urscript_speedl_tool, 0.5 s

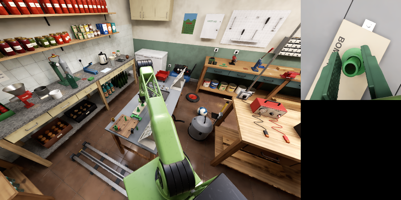R -116 982 1038, -12 87 47, 97 0 24, 32. Base. Camera 1041, 0 67 74, 100 0 0

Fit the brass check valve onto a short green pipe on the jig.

speedl(in_tool([-0.002, -0.002, -0.026, 0.00, 0.00, 0.00]), a=5)
rq_move(146)
set_base([0.000, 0.000, 0.000])
